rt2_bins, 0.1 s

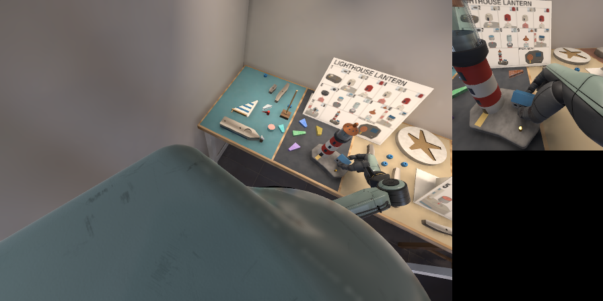R 703 -29 55, 1 54 -84, 100 -2 0, 20, tips 21 28 149, 20 82 150, 8 54 76, -13 52 68. Base. Head 53 63. Camera 68 51 788, 28 37 -89, 80 -60 0

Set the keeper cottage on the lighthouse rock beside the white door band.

0 128 128 128 128 128 128 199 128 126 128 128 131 128 128 128 129 128 128 129 128 128 128 128 128
